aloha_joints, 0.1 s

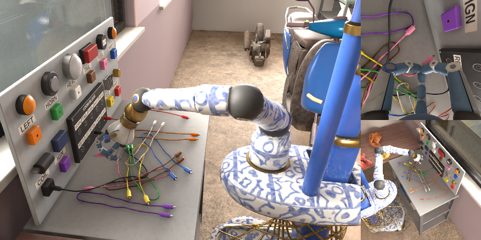R joints -69 54 -80 104 83 49 8, 624 155 89, 54 10 -84, 58 -77 28, 0, tips 0 -7 133, 7 4 130, -7 6 133. Torso joints 422. Base. Camera 264 972 742, 11 -85 -51, -99 -13 1
[-1.201, 0.949, -1.390, 1.822, 1.451, 0.857, 0.146, 0.00, 0.000, -0.007, 0.133, 0.007, 0.004, 0.130, -0.007, 0.006, 0.133, 0.422, 0.000, 0.000, 0.000]

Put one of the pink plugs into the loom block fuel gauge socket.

[-1.242, 0.876, -1.481, 1.946, 1.415, 0.857, 0.086, 0.00, 0.000, 0.007, 0.122, -0.005, -0.003, 0.120, 0.011, -0.007, 0.116, 0.422, 0.000, 0.000, 0.000]
